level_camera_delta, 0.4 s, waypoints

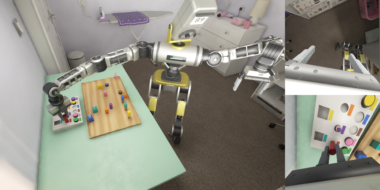R -437 709 580, 0 100 -1, 60 0 80, 20. L 550 484 596, 0 100 0, -98 0 19, 110. Base. Camera 781, 2 67 74, 100 -3 0

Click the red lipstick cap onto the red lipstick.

R499504501501500500515 L500500500 B500500500
